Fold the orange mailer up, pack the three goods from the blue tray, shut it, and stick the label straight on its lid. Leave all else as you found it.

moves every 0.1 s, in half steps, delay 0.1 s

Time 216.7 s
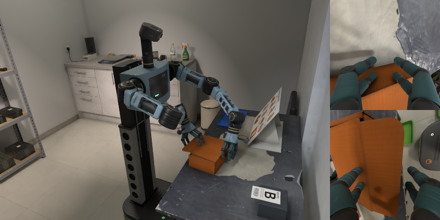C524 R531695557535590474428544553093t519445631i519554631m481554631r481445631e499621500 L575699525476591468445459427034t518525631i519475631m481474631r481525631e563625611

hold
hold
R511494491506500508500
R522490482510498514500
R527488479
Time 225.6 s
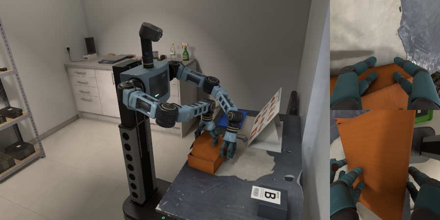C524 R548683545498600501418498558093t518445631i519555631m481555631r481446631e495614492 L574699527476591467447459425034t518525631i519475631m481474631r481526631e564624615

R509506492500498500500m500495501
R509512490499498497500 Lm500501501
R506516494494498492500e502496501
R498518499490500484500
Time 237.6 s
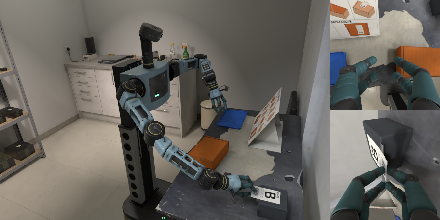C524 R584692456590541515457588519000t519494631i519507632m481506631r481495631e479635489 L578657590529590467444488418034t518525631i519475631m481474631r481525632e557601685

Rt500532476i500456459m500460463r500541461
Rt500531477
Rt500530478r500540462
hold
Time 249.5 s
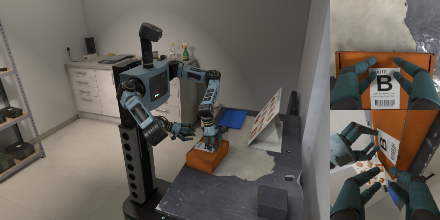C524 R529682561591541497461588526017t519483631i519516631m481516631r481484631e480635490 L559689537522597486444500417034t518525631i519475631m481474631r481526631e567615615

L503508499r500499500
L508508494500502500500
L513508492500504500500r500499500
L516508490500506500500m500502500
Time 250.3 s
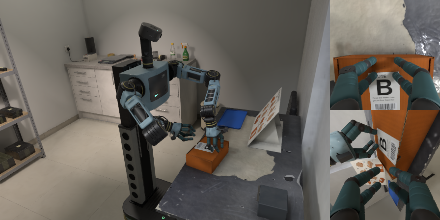C524 R529682561591541497462588526017t519483631i519516631m481516631r481484631e480635490 L561689535520597485441500420034t518525631i519475631m481476631r481524631e567615614

hold
Lr500501501
Lm500499501r500502501
hold
Rt500487500i500513500m500513500r500487500 L506496500499500502500m500499501
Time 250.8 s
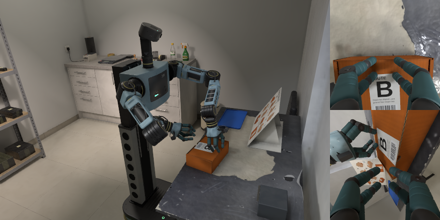C524 R529682561591541497462588526017t519483631i519516631m481517631r481483631e480635490 L562689534520597485440500420034t518525631i519475631m481476631r481524630e567615614

Rt500475500i500525500m500525500r500475500 L514478494496500505500m500498501
Rt500466500i500535500m500535500r500465500 L528470486492500518500
Rt500463500i500539500m500539500r500461500 L543474478484502539500m500499500
R499496497498500506500t500475500i500530499m500530499r500470499 L552492474476504555500
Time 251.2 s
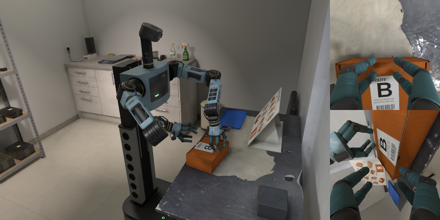C524 R529682560591541497461588526095t519443632i519554632m481554632r481446633e480635490 L566686531507598481441489420034t518526631i519475631m481474632r481526631e568614616

R502492488495504515500t500485499i500518499m500518499r500482499 L559508472471504566500
R505488477494506525500 L551528476471504558500r500499500
R507484471492506531500 L534554485479502540500
R506484468492506531500 L511568497
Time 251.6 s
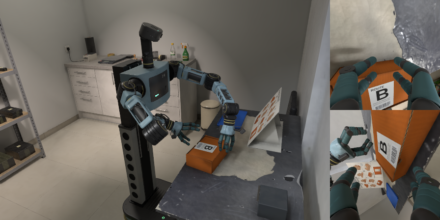C524 R530680557586551494452584525112t519434631i519566631m481566631r481434631e480632488 L573690527479593469446462424034t518526631i519475631m481474631r481526631e566622617

R505482470490506531500 L492564506
R505484472490508531500 L486546510
R506486473490508532500
R510488476490508532500
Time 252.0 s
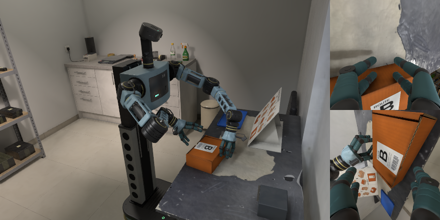C524 R531678552575565488439576523112t519434631i519566631m481566631r481434631e481627485 L572699528476591467447460425034t518526631i519475631m481474631r481525631e564627617

R510490480490508532500
R512494483494508532500 L497500501
R512496489499510531500
R514498490505512531500
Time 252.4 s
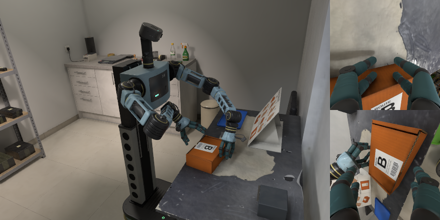C524 R533677548560578482426562524112t519434631i519566631m481566631r481434631e483623485 L572699528477591467447460425034t518526631i519475631m481474631r481525631e564627617

R513500493509512530500
R512502495512514529500
R513502498514514528500
R515504500514514528500
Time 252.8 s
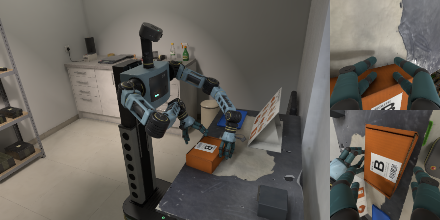C524 R535678547544588483419547534112t519434631i519566631m481566631r481434631e484622485 L572699528477591467447460425034t518526631i519475631m481474631r481525631e564627617

R516506503514514528500
R515506505513514527500
R515508505513514527500
R515508505513514527500
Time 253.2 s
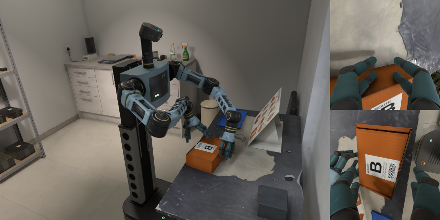C524 R537679548530594487416533543112t519434631i519566631m481566631r481434631e486622487 L572699528477591467447460425034t518526631i519475631m481474631r481525631e564627617

R515510505514514528500
R514510502514514528500
R512510502514514528500
R510514503511512524500
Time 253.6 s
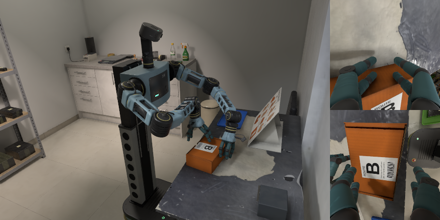C524 R539681548514599493416515552112t519434631i519566631m481566631r481434631e488624489 L572699528477591467447460425034t518526631i519475631m481474631r481525631e564627617

R510522503510508520500
R508530502508504515500
R506536502507502511500
R502532501504500508500
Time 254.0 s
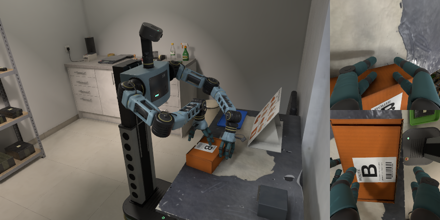C524 R541686549503600498417504555112t519434631i519566631m481566631r481434631e489626492 L572699528477591467447460425034t518526631i519475631m481474631r481525631e564627617

R500520500
hold
hold
hold
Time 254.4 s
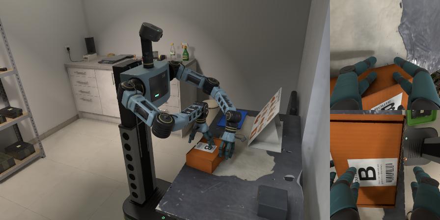C524 R541688549501600499417502555112t519434631i519566631m481566631r481434631e489627492 L572699528477591467447460425034t518526631i519475631m481474631r481525631e564627617

hold
hold
hold
R496498501 L497498501
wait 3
R500508500
R501516498500502500500
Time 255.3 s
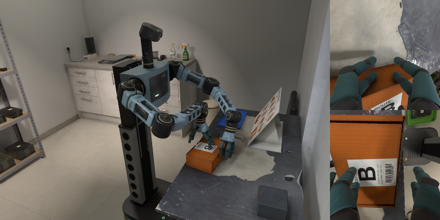C524 R540688549501600499417502555112t519434631i519566631m481566631r481434631e489627492 L572699528477591467447460425034t518526631i519475631m481474631r481525631e564627617

R501524498
R503526497
R505518497
R508508496500502500500
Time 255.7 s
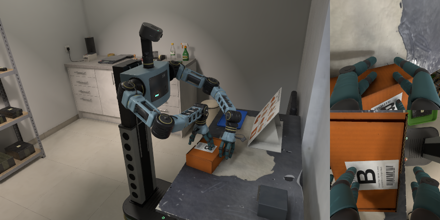C524 R541692548502600499417502556112t519434631i519566631m481566631r481434631e489628493 L572699528477591467447460425034t518526631i519475631m481474631r481525631e564627617

R511506493
R515506492501504503500
R516506490501504503500r500499499
R516506490501504503500t499500500
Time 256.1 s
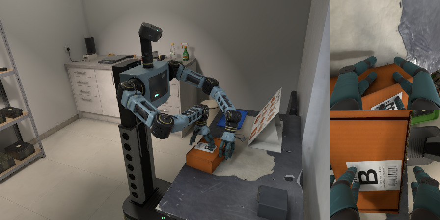C524 R543692548502600498418503557112t519434631i519566631m481566631r481435632e489628493 L572699528477591467447460425034t518526631i519475631m481474631r481525631e564627617

R516506490501504503500r500498499 Lm500501500
R514506490501504503500r500497499
Lm500501500
R506506495r500496499 Lm500500499
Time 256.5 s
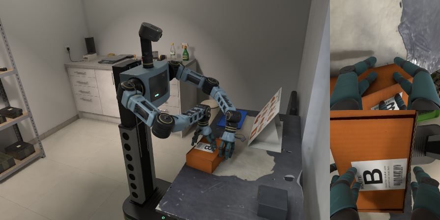C524 R545692546503600498419503559112t518435631i519566631m481566631r481435631e490628493 L572699528477591467447460425034t518526631i519475631m481475631r481525631e564627617

Rt500499500 Lm500500499
hold
hold
hold
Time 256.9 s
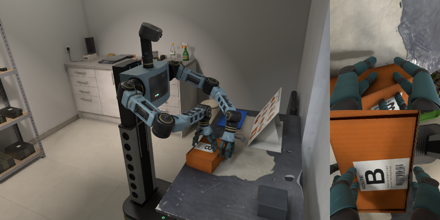C524 R545692546503600498419503559112t518434631i519566631m481566631r481433631e490628494 L572699528477591467447460425034t518526631i519475631m481475631r481525631e564627617

R491492501501498503500t501500501
R482480505500496500500
R471482512499494497500r500499500
R462492520497494497500t500501500r500501500
R467510519 Lm500500501
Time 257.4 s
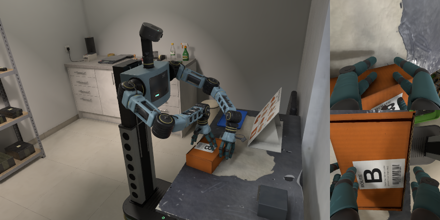C524 R541690548504600497418505556112t519434632i519566631m481566631r481433631e489627492 L572699528477591467447460425034t518526631i519475631m481475630r481525631e564627617

R479524512
R492532506500498500500r500501500
R497534501
R503528499502500501500
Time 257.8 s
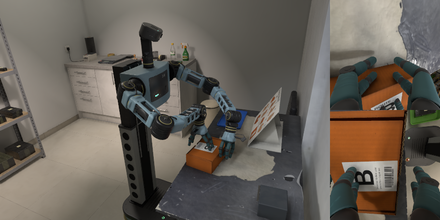C524 R540693549506600496417507556112t519432631i519566631m481566631r481432630e488629493 L572699528477591467447460425034t518526631i519475631m481475631r481525631e564627617

R508526494503502503500r500502501
R516522490
R519520487504502508500t499503501r500503502
R519522487t499503501r500503502
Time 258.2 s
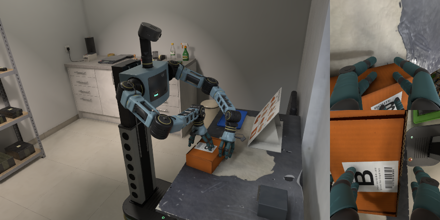C524 R541693549509599494418511557112t519435631i519566631m481566631r481435631e489629493 L572699529477591467447459426034t518526631i519475631m481474631r481525631e564627617

R514522490r500501501 Lm500500499r500500499
R509522492507500511500t499500500
Rt499498499
Rr500498500 Lr500501500
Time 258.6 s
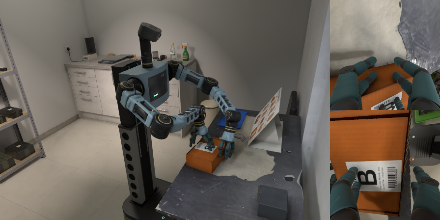C524 R542693548510599494419511557112t519436632i519566631m481566631r481437632e489629493 L572699528477591467447459426034t518526631i519475631m481474631r481525631e564627617

Rr500497499
R502510494t499498500e504496501
R495488496508496515500t500498500r500497499
R476476509508494515500 L505478497
R445476527507492513500 L511438493
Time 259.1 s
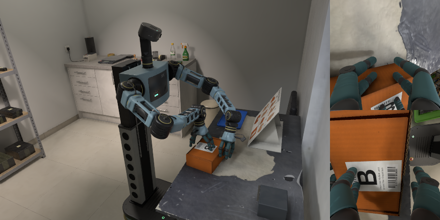C524 R542693548507600496418508557112t518434631i519566631m481566631r481434631e489628492 L572699528477591467447460425034t518526631i519475631m481475631r481525631e564627617

R432490537 L515404505501500496500
R445514529r500501500 L520390536501500490500
R472526516501498503500t500501500r500501500 L525400573501500484500
R492524506 L530418604502498480500
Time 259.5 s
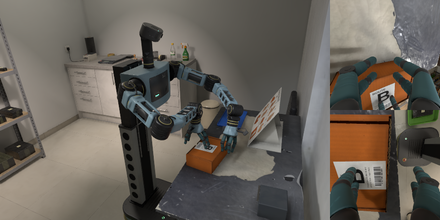C524 R533692553504600498416504554112t518433631i519566631m481566631r481434631e487629492 L575685530480592467446462425034t518526631i519475631m481475631r481526631e569619624

L533432623503498476500
Rr500502501 L530440633506498475500
R500500500t500504502 L522442637505498472500
R500484500r500504502 L511442640503494471500
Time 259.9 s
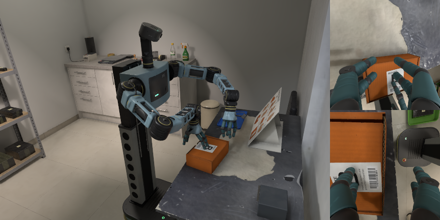C524 R532693553505600497416505554112t519431630i519566631m481566631r481431630e487629492 L580673550493595468442470424034t518526631i519475631m481475631r481526631e572612645

R484476510t500505502 L498444642499490468500
R453480529r500504502 L483446641498488466500
R441498536t500501500r500501500 L473444640496488465500
R452522527t500499500r500499500 L468446641496486465500
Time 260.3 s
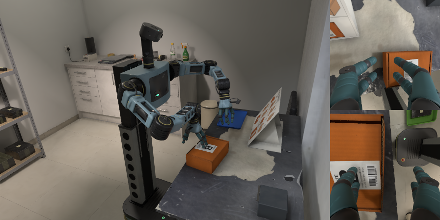C524 R528690556503600498416504554112t519436632i519566631m481566631r481436632e487629492 L581663575515593467442481421034t518526631i519475631m481475631r481526631e566606670

R475532513t500498499 L472454615496488472500
R493526502 L484472572500492481500
hold
hold
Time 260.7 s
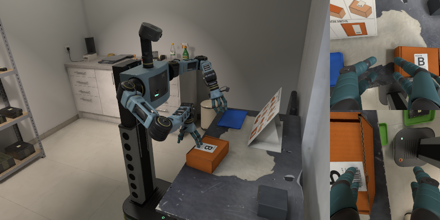C524 R524693558505600497416505554112t519432630i519566631m481566631r481431630e486631492 L577657591529589466444487418034t518526631i519475631m481475631r481526631e556603685

R501494496r500503501 L501502498
R501466496t500503502r500504501
R499436489
R495414475501498503500t500501501
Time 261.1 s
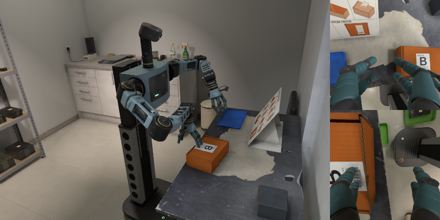C524 R525691558504600498416505554112t519434631i519566631m481566631r481434631e487630492 L578657590529590467444488418034t518526631i519475631m481475631r481526631e557604685

R490412445499496502500r500499500
R488420406499492502500
R486430376499490502500t500499500
R485434359500490500500t500499499
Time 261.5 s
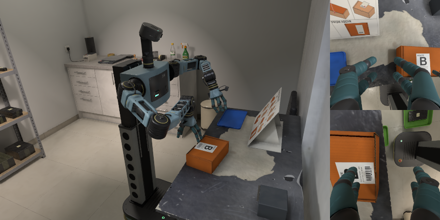C524 R524676546503600498414504551112t519434632i519566631m481566631r481434631e480622483 L578657591529590467444487418034t518526631i519475631m481475631r481526631e556604685

R485436355500490500500
R483436354500490500500
R483436354499490502500
R483436354497490501500
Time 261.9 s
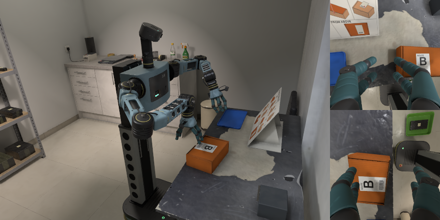C524 R521667525503600499412503547112t519434631i519566631m481566631r481434631e462614472 L578657590529590467444488418034t518526631i519475631m481475631r481526631e556603685

R486446378498492499500
R490466424498494499500
R494484465
hold
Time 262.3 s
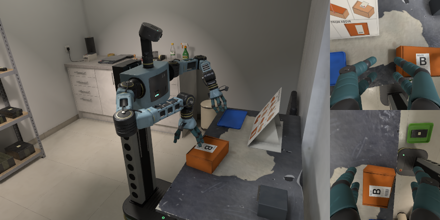C524 R519659507503600499410504542112t519434631i519566631m481566631r481434631e451609470 L577657590529590467444488418034t518526631i519475631m481475631r481526631e556604685

hold
hold
hold
hold
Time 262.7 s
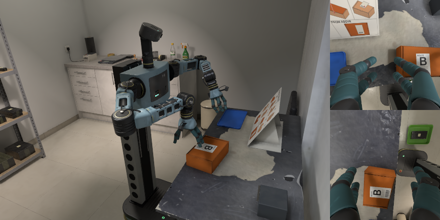C524 R519659506503600499409503542112t519434631i519566631m481566631r481434631e451609470 L578657590529590467444488418034t518526631i519475631m481475631r481526631e556604685

hold
hold
hold
hold
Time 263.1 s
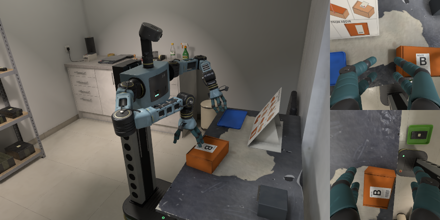C524 R519659506503600499409503542112t519434631i519566631m481566631r481434631e451609470 L578657590529590467444488418034t518526631i519475631m481475631r481526631e556604685

hold
hold
hold
hold
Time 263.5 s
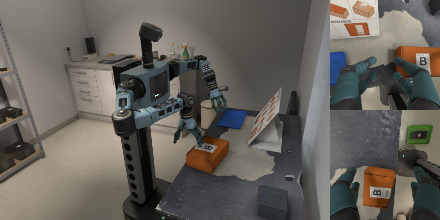C524 R519659506503600499409503542112t519434631i519566631m481566631r481434631e451609470 L578657590529590467444488418034t518526631i519475631m481475631r481526631e556604685

done
